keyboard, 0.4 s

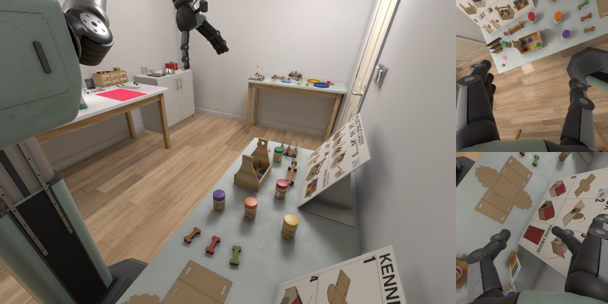R -57 285 -33, 24 83 51, 93 -35 12, 71, tips 0 -47 145, 23 99 132, 0 42 147, -23 99 132. L -76 75 748, 38 92 -5, -74 27 -61, 126, tips 0 76 145, 23 -74 147, 0 -74 147, -23 -74 147. Base. Camera 566, 1 51 86, 100 -2 0

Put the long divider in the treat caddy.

R> a4 f50 s92 k15 q6 l4 x4 thumb 0 5 -1 middle 0 -1 0
